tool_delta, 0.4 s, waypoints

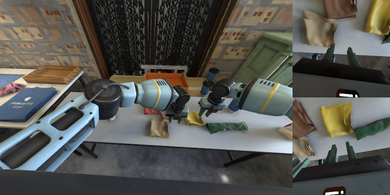R 348 490 344, 0 100 0, 100 0 -5, 30. L 169 509 312, 11 99 -1, 98 -11 -15, 40. Base. Head 3 45. Camera 629, 0 71 71, 100 0 0

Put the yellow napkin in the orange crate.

R515486494499500499508 L500468488502500499500 B500500500
